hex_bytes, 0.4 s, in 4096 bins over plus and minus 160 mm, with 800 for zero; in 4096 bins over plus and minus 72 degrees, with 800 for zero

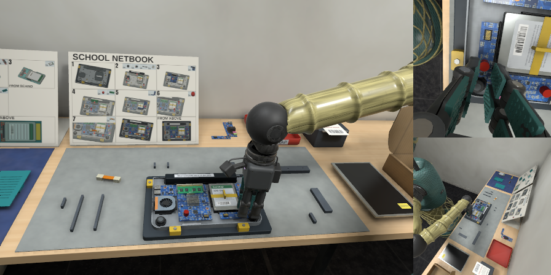R 144 492 496, 0 100 0, 4 0 100, 17. Camera 540, 4 52 85, 100 -8 0

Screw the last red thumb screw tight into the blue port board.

9837F27FF800800800DB6
